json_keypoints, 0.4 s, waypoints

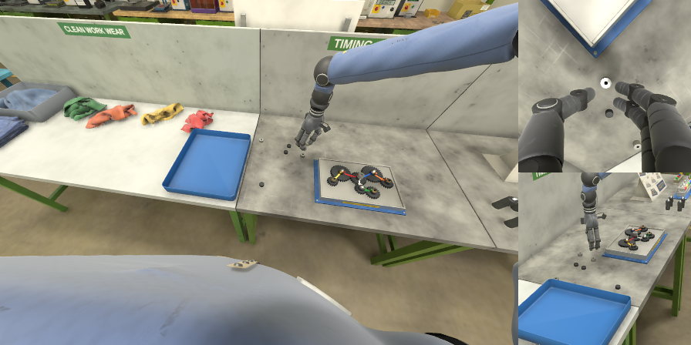R 803 23 85, -1 0 -100, -81 58 1, 32, tips 0 -27 177, 15 27 178, -15 26 178. Base. Camera 126 23 714, 54 21 -81, 35 -93 0
{"arm": {"points": [804.2, 22.5, 205.1, 824.3, 7.6, 85.0, 782.4, 37.5, 85.3], "thumb": [0.0, -27.5, 177.0], "index": [15.2, 26.6, 177.9], "middle": [-15.2, 26.4, 178.0]}, "base": [0.0, 0.0, 0.000]}

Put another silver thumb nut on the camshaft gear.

{"arm": {"points": [802.7, 23.8, 139.3, 826.0, 12.6, 19.4, 779.1, 34.0, 19.3], "thumb": [0.0, -27.4, 177.0], "index": [15.2, 26.6, 177.8], "middle": [-15.2, 26.8, 178.0]}}
